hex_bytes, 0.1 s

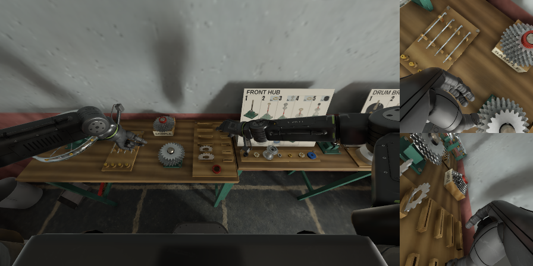R 115 521 408, -11 91 40, -89 -27 37, 37, tips 12 5 104, 12 73 106, 6 37 62, -9 34 56, -18 33 50. L -241 469 315, 76 65 4, 64 -72 -27, 18, tips 12 -24 104, 20 -55 106, 5 -55 105, -9 -34 55, -18 -33 50. Base. Head 0 52. Camera 1476, 0 79 62, 100 0 0

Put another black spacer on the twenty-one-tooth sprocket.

78D7E687F81574371A8A7800800800800800800800800800800800800800800800800800800800800800C73800800800800800800800800800800800800800800800800800800800800
